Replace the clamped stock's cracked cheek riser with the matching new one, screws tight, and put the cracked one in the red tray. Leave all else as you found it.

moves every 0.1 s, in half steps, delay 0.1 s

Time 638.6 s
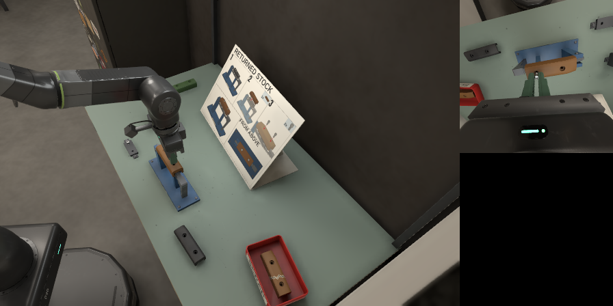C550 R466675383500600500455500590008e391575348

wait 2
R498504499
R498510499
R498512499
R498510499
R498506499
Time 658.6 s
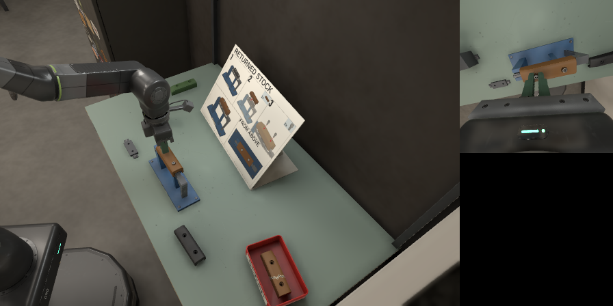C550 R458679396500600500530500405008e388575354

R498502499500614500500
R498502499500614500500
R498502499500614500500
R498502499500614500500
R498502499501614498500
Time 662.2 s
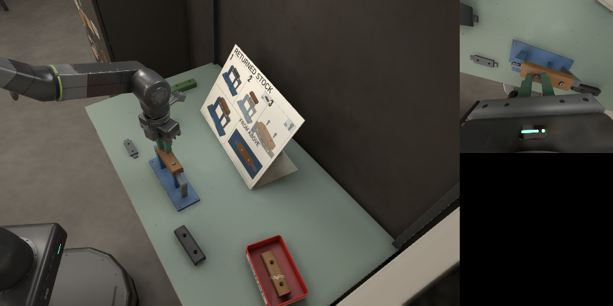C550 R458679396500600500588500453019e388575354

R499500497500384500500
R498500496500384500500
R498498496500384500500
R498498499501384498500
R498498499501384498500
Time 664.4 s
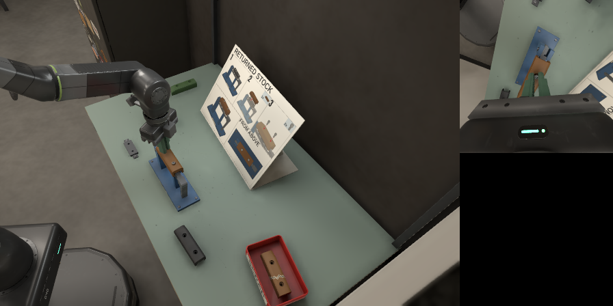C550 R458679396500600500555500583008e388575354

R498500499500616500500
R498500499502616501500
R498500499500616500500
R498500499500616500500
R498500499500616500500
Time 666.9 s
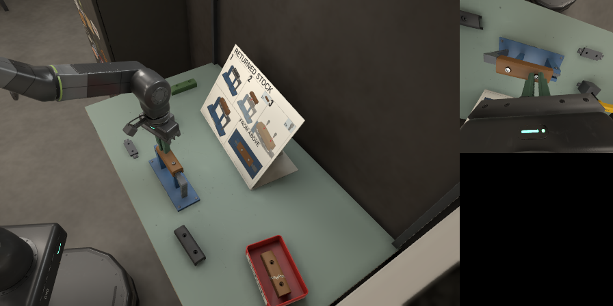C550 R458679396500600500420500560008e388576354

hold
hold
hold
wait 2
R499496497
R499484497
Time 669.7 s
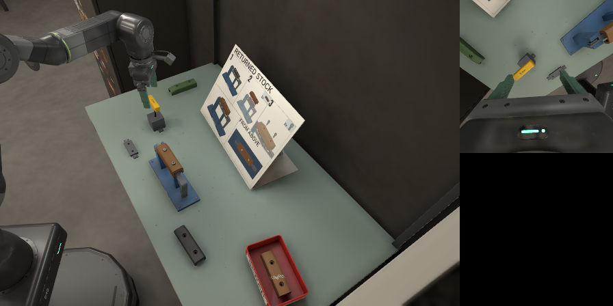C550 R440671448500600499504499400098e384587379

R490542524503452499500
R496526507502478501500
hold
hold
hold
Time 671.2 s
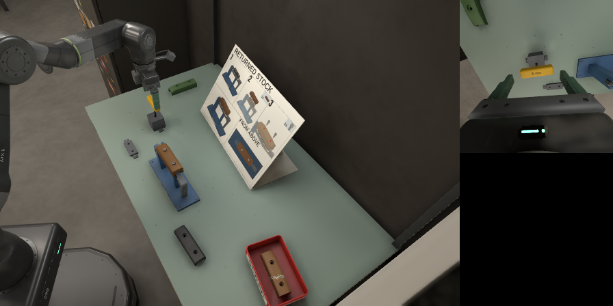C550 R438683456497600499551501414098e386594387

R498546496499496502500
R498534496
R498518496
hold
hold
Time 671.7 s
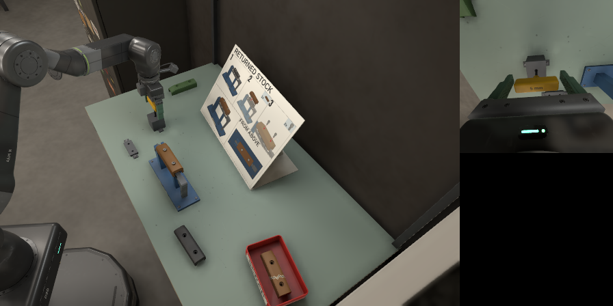C550 R438694456495600498554501416098e388598390

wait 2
R498498499500500500460
R498498499500500500460
R498498499500500500460
hold
R499498497500500500460
R499498497500500500490
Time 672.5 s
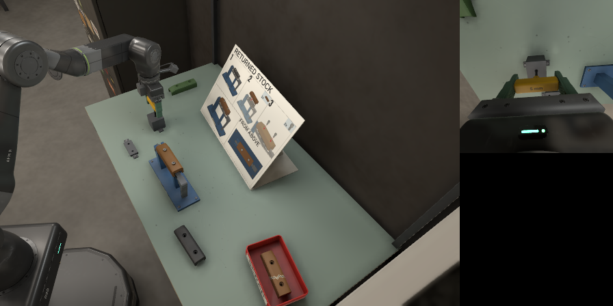C550 R438694456495600498554501416075e388598390

R499482497501500498490
R498452499501500498490
R499426497500492500500
R498414496500480500500
R501410487500454500500
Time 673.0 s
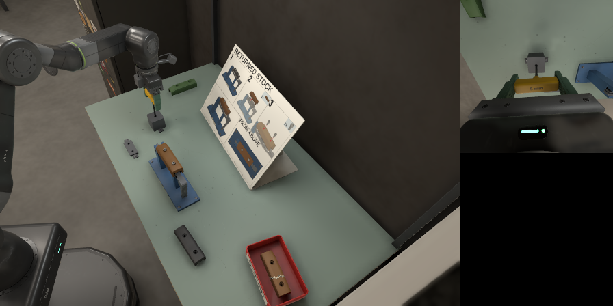C550 R438683456496600498558501419075e387595388

R505412468500418500500
R512420446501394498500
R514432431503386499500
R516446421503386499500
R517458414501386498500
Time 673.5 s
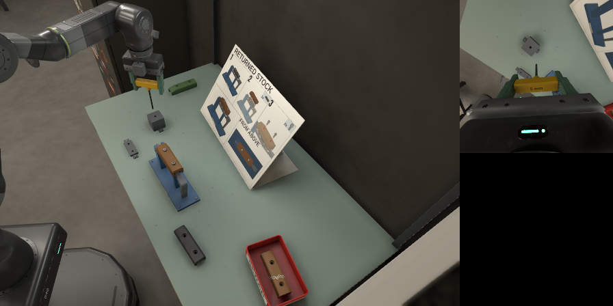C550 R441663443499600497600501490075e384585377

R517466410500386500500
R518470405500386500500
R518476405502384501500
R518480405502384501500
R518484405500386500500
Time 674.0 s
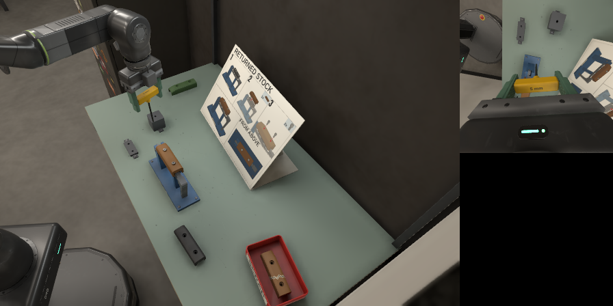C550 R446655419501600499555500583075e380575359

R518488405500386500500
R516492412499396502500
R512494426499412502500
R507496450500440500500
R502496478500474500500
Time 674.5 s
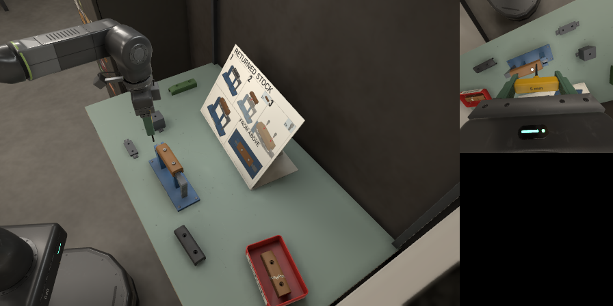C550 R450653396500600500467500594075e377570346

hold
hold
R499500497500500500500
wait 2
R498498499
hold
R510504499
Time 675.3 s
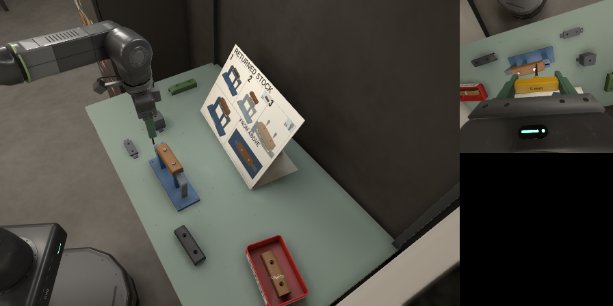C550 R451653395500600500461500592075e377569345

R531514500
R539522501
R528524500
R512518500
hold
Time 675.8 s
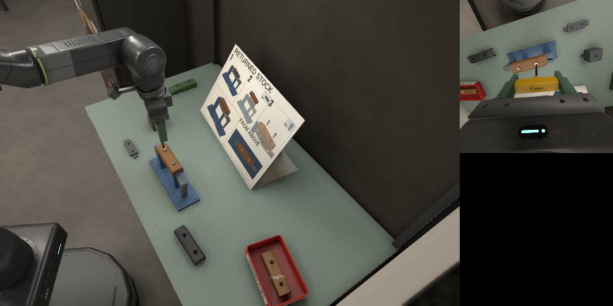C550 R457658396500600500461500592075e382572348

hold
hold
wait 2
R499502497
R499506497
R499508497
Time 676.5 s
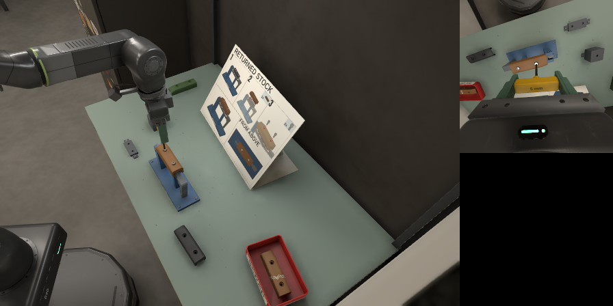C550 R458659396500600500461500592075e383572349

R498510499
hold
hold
hold
R498502499500548500500
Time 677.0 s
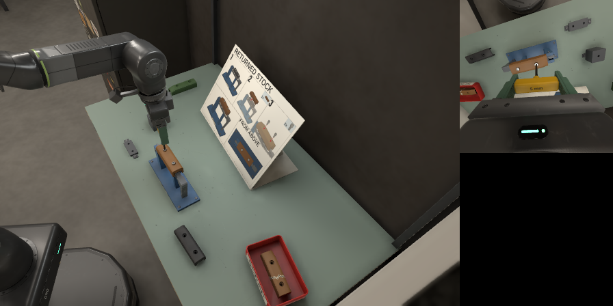C550 R458660396500600500461500592075e383572349

R499502497500598500500
R499502497500618500500
R498502496501618498500
R497502498501618498500
R498502499500620500500
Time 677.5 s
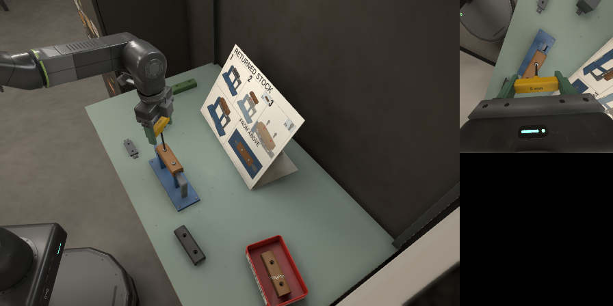C550 R458660396500600500548500588075e383572349

R498502499501620503500
R498502499502618501500
R497502498500618500500
R498502499500620500500
R498502499500620500500
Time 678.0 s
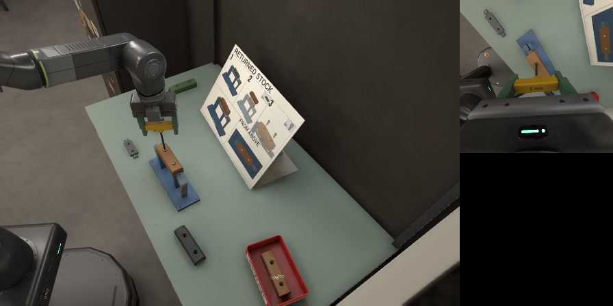C550 R458660396500600500600500496075e383572349

R498502499500618500500
R498502499502618501500
R498502499502620501500
R498502499500620500500
R498502499500618500500
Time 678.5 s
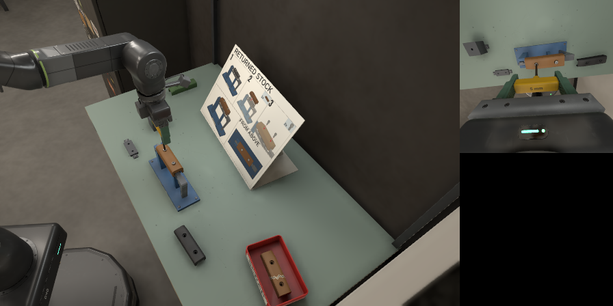C550 R458660396500600500541500409075e383572349

R498502499500618500500
R498502499502620501500
R498502499500620500500
R498502499500618500500
R498502499501618498500
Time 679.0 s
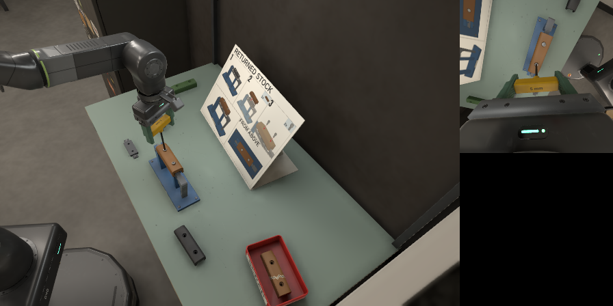C550 R458660396500600499437499423075e383572349

R498502499501620498500
R499502497500620500500
R499502497502618501500
R499502497500618500500
R498502499500612500500
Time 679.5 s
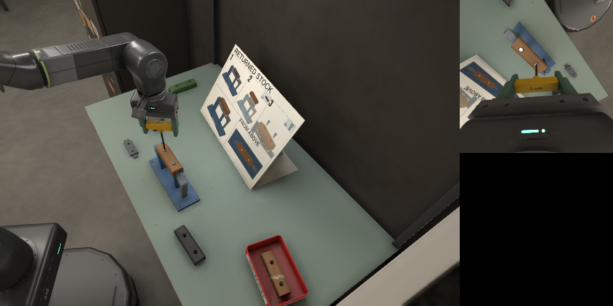C550 R458660396500600500402500522075e383572349

R498502499500570500500
R498502499501526498500
hold
hold
R498492499500494500500
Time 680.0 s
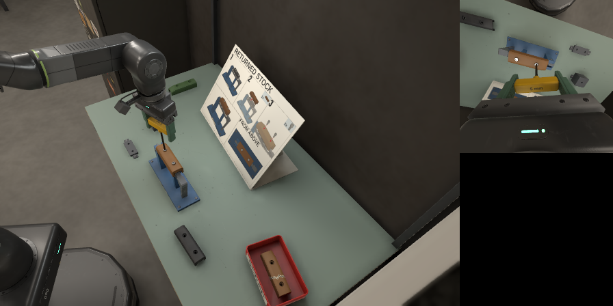C550 R458660396500600500420500560075e383572349

R498482499500482500500
R499482497500444500500
R499492497500406500500
R499498497500388500500
R497498498500384500500
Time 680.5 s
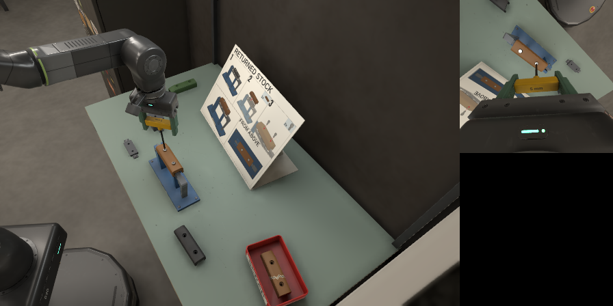C550 R458658396500600500401500513075e383572349

R497498498502384501500
R498500499500386500500
R499500497500386500500
R498498496500384500500
R498498496500384500500
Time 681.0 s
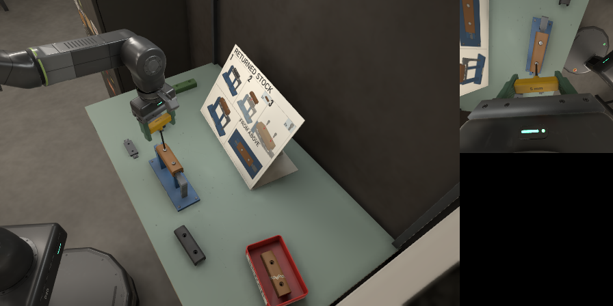C550 R458658396500600500442500418075e383572349

R498500499500384500500
R498500499500384500500
R499498497500384500500
R498498496500384500500
R499498497500384500500
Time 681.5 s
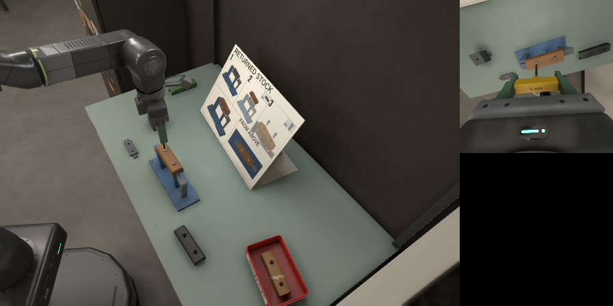C550 R458658396500600500546500411075e383572349

R499500497500384500500
R499500497500384500500
R498498499500384500500
R498498499500384500500
R499500497501384498500
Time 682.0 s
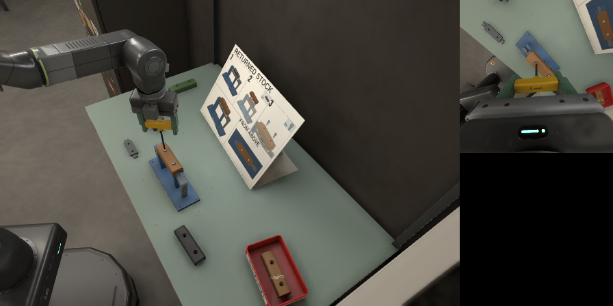C550 R458658396500600500600500500075e383572349

R499500497501384498500
R498498496500384500500
R498498499500384500500
R498498499500386500500
R498498499500394500500
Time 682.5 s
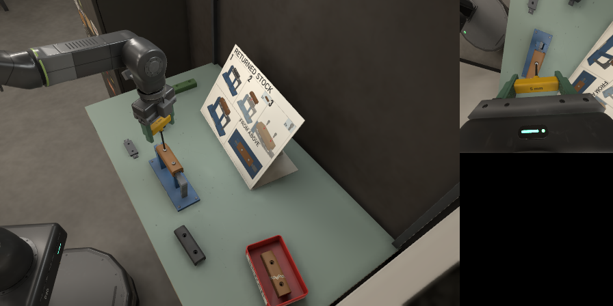C550 R458659396500600500546500589075e383572349

R498498499500432500500
hold
R499498497501496498500
hold
hold
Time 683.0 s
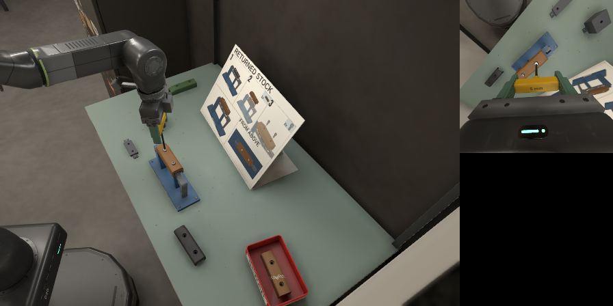C550 R458659396500600500507500600075e383572349

R497506498
R497514498500508500500
R497510498500548500500
R499502497500592500500
R499502497502614501500
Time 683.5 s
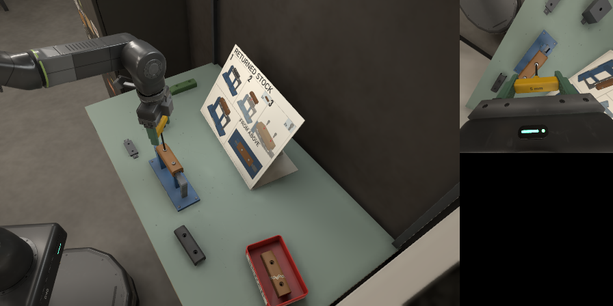C550 R458660396501600500531500595075e383572349

R499502497502618501500
R498502499500618500500
R498502499499618502500
R498502499500618500500
R497502498500618500500
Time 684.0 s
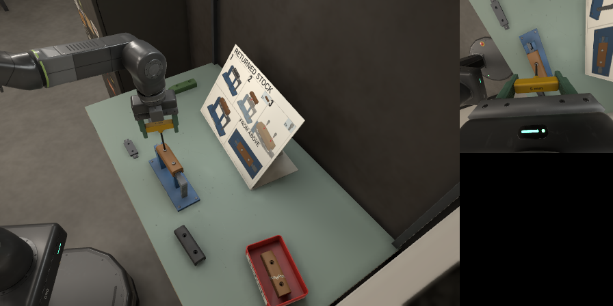C550 R458660396500600500599500516075e383572349

R497502498500618500500
R498502499502620501500
R498502499502620501500
R498502499502618501500
R498502499500618500500
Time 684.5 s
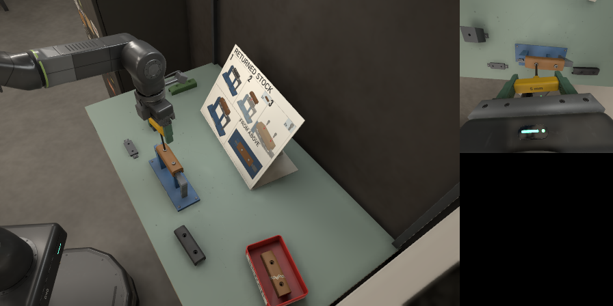C550 R458660396501600500559500419075e383572349

R498502499500618500500
R498502499502618501500
R499502497502618501500
R498502499502618501500
R498502499500620500500
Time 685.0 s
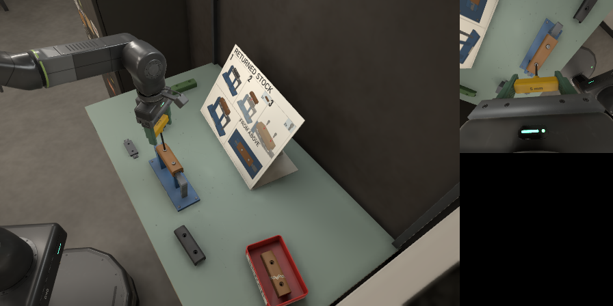C550 R458660396500600500455500411075e383572349

R498502499500620500500
R498502499500618500500
R499502497500618500500
R499502497500618500500
R499502497500618500500
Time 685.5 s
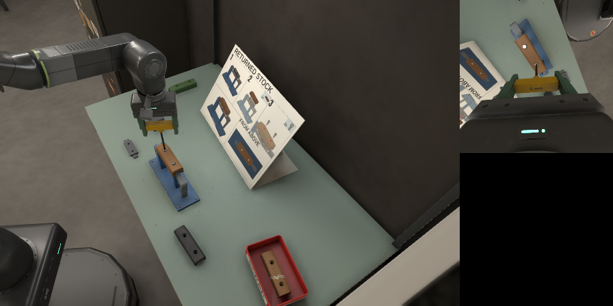C550 R458660396500600500400500500075e383572349

R499502497500610500500
R498502499500570500500
R498502499500526500500
hold
hold
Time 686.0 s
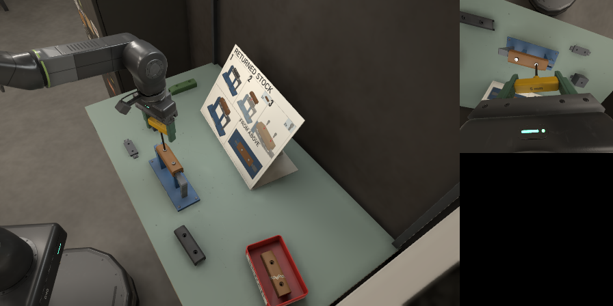C550 R458661396500600500420500560075e383572349

R497492498500494500500
R497482498500482500500
R499482497500444500500
R499492497502406501500
R499498497502388501500
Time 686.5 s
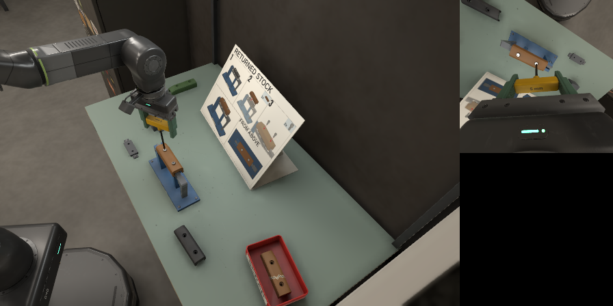C550 R458658396500600499406500533075e383572349

R498498499500386500500
R497498498500386500500
R497500498500384500500
R499500497500384500500
R499498497500384500500
